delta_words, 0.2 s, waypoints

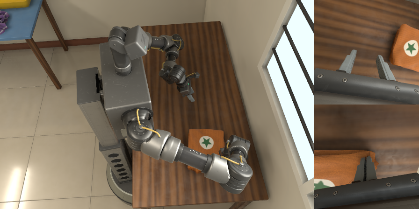R 301 1366 457, 0 100 0, 19 0 -98, 3. L 149 1240 832, 44 89 -8, -4 -7 -100, 50. Base. Camera 1427, -4 85 53, 100 4 0

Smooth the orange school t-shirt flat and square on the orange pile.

R up 4 tipaway 0 open 2 L right 0
